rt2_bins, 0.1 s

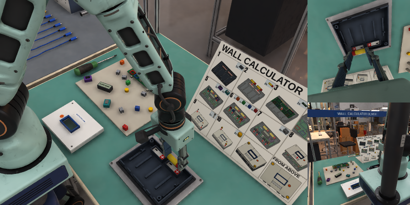R 352 -211 80, 11 -1 -99, 1 100 0, 49. Base. Camera 14 -519 790, 44 52 -73, 76 -65 0

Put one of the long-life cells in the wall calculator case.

0 127 128 125 129 129 130 182 128 128 128
